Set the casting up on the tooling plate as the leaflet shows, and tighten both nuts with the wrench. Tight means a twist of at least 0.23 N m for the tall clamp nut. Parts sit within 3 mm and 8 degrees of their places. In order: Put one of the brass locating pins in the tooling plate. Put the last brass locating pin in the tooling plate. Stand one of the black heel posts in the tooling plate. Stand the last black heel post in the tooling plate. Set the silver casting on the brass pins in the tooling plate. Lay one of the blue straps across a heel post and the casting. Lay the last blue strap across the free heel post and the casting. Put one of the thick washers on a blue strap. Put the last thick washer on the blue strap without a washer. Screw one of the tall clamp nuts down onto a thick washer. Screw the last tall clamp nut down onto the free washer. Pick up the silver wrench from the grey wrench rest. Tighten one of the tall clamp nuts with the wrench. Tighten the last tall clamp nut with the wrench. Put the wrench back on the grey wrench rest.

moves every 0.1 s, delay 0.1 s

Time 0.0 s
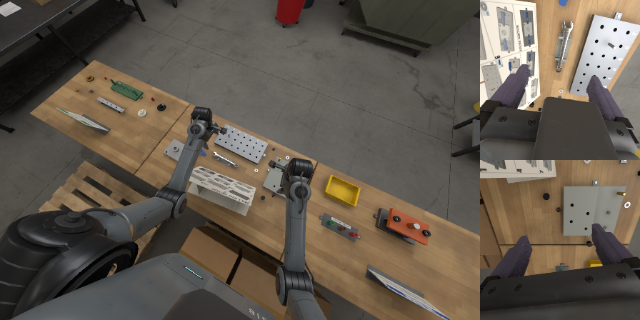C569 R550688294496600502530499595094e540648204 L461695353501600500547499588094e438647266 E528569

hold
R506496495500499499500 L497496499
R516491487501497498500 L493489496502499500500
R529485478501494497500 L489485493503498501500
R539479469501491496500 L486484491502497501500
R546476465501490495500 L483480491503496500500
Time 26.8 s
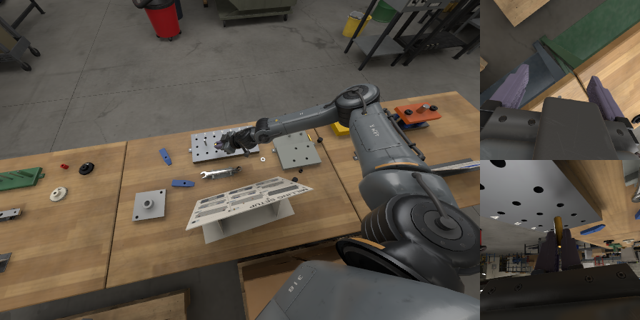C563 R470673358429565527469505405011e582585334 L385667185466594506419468550094e482652160 E459563

R499513500
R500510500500500501500
hold
hold
hold
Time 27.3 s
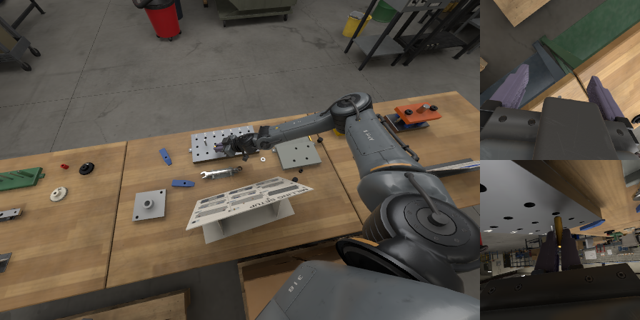C563 R469678357424560526468500405011e582590333 L384667185466594506419468550094e483652160 E459563

R501501500
R501503501501500500500
R501505501
R501505500
R500505500
R500505500
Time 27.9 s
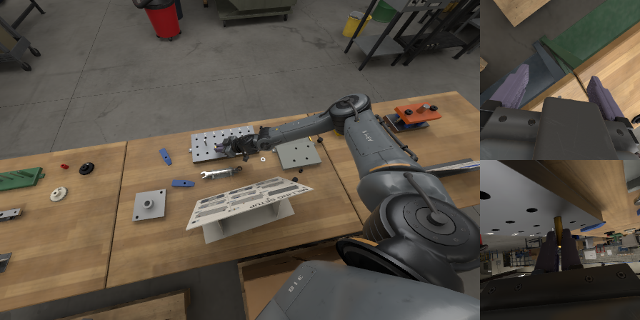C563 R469680358424560526468500405011e581591333 L384667185466594506419468550094e483652160 E459563

R500505500
R501505500
R501505500
R501505500500500499500
R500505500
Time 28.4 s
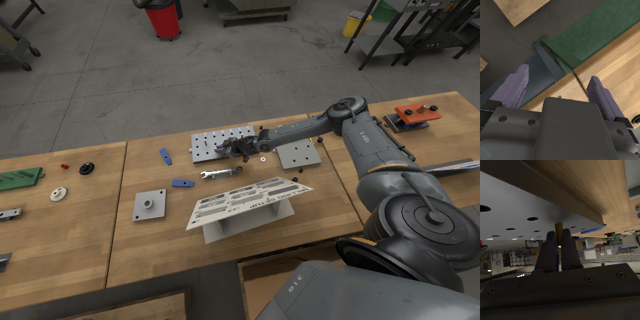C563 R469682358424560526468500405011e580592332 L384667185466594506419468550094e483652160 E459563

R501505501
R501504500e497500500
R501502500e497498501
hold
hold
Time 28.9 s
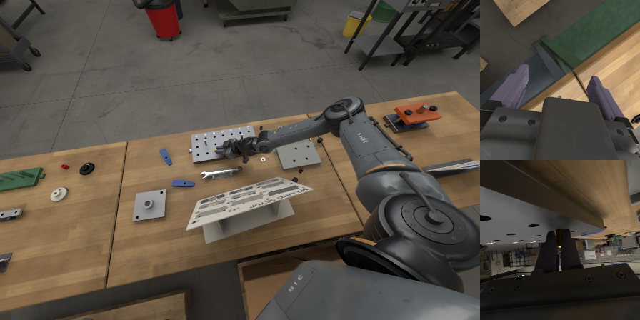C563 R469684358424560526468500405011e579593332 L384668185466594506419468550094e483652160 E459563

hold
R501502500500500500514
hold
hold
hold
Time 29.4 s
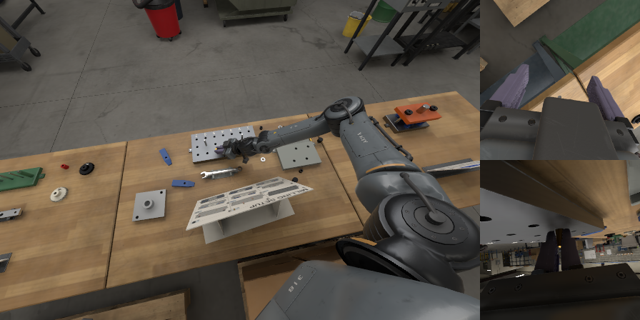C563 R469685358424560526468500405018e579593332 L384667185466594506419468550094e483652160 E459563

hold
hold
R502493501501500499500
R507482502502498497500
R520477505505494494500
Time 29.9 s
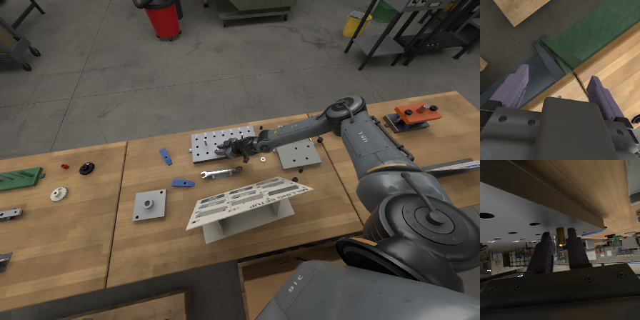C563 R470683358425561526468502405025e580592333 L384667185466594506419468550094e483652160 E459563

R538480508510489488500
R552488510513484484500
R557495512514482483500e531475494
R558500512513481483500
R558501512512480483500
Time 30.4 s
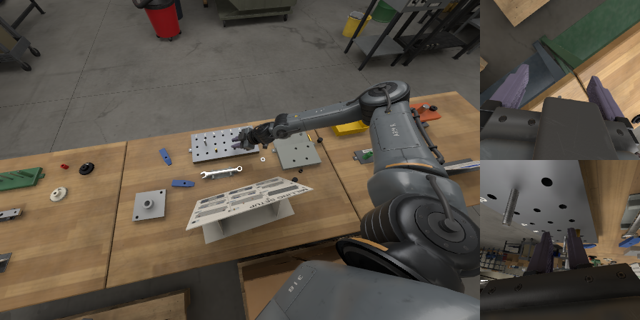C563 R497675364437575522501529404025e599577330 L384668185466594506419468550094e483652160 E459563

R559502512512479483500
R559502512511478483500
R558502512510477484500
R558502513509477484500
R559502512508477484500
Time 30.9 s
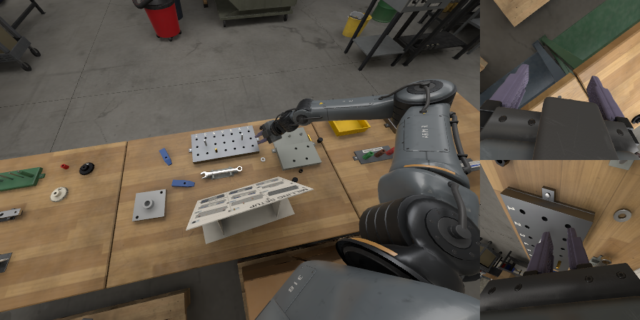C563 R530676370455588516550540423025e612572323 L384668185466594506419468550094e483652160 E459563

R559502512506476485500
R559502512505475485500
R558503513505475486500
R558504513504475486500
R559505512503474486500
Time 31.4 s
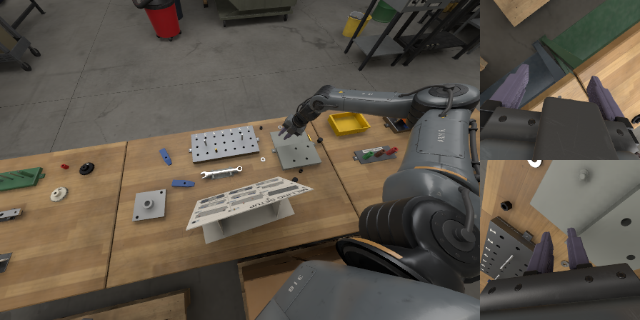C563 R560677376472596509585529456025e618571319 L384668185466594506419468550094e483652160 E459563

R558505512502474487500
R558506512501474487500
R555507511500475488500
R548507510499478490500
R538506508498482492500
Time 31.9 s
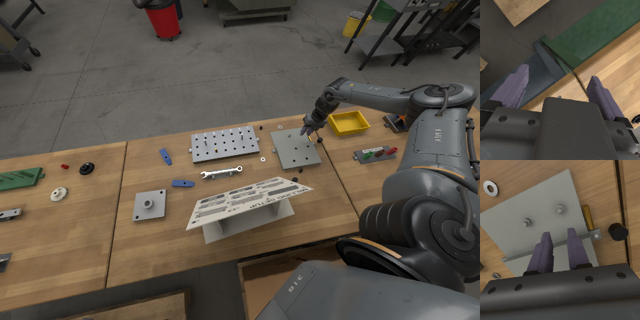C563 R594681383494600502600506506025e616572321 L384668185466594506419468550094e483652160 E459563

R527504505499487494500
R515502503500493496500
R507501501
hold
R499500500500500500500
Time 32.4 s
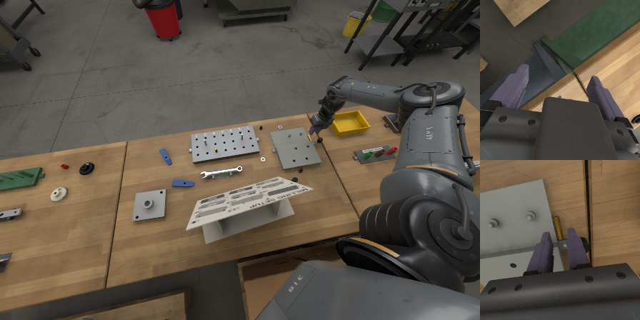C563 R602682385500600500598500519025e614573322 L384668185466594506419468550094e483652160 E459563

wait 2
R500512501
R500524501
R499524500
R499518500
R500510501
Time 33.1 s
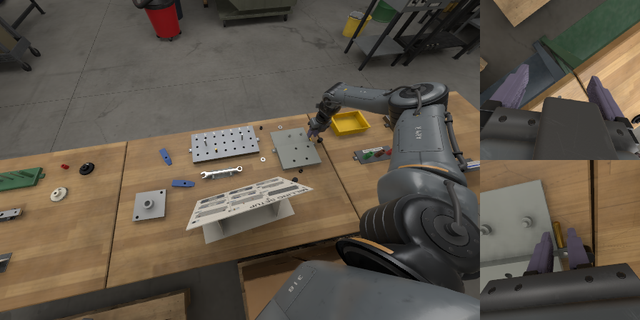C563 R601690385500600500598500519025e610575325 L384668185466594506419468550094e483652160 E459563

hold
hold
hold
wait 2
R501501500
R502503500
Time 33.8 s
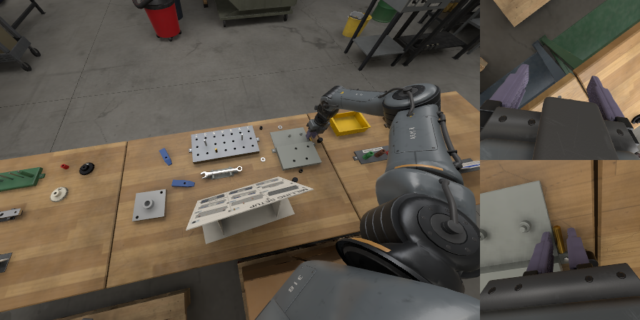C563 R602693385500600500598500519025e608577325 L384668185466594506419468550094e483652160 E459563

R503502501
R504501501
R505500501
R506500500e502505500
R506500501e502505498
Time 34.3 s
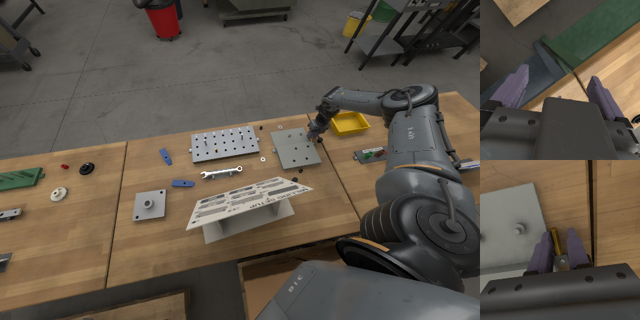C563 R603693386500600500598500519025e608577325 L384668185466594506419468550094e483652160 E459563

R506501501e501503499
R503501501
R502502500
R501503500
R501503500
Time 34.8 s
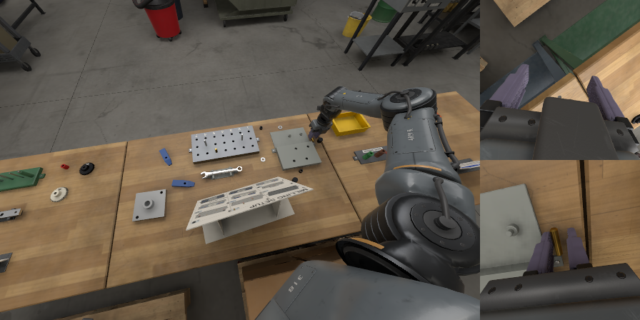C563 R606694386500600500598500519025e608579325 L384668185466594506419468550094e483652160 E459563

R500502500
hold
hold
R500500500500500500483
hold
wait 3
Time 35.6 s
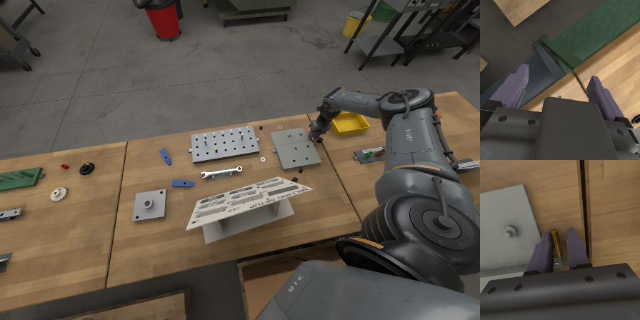C563 R606695386500600500598500519024e608580325 L384668185466594506419468550094e483652160 E459563

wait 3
R500500500500500500497
R500500500500500500497
R500500500500500500497
R500500500500500500497
R500500500500500500497
R500499501500500500497
R500495505500500500497
R499492510500500500497
R499495518500500500497
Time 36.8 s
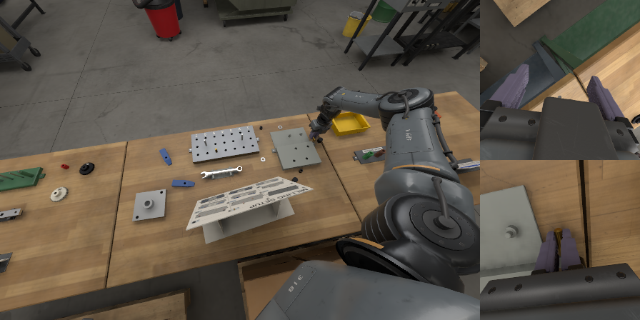C563 R606693387500600500598500519011e607580326 L384668185466594506419468550094e483652160 E459563

R499499523499500500497
R499501521500500500497
R499502516500499500497
R501504509500499500497
R499506504500500500497
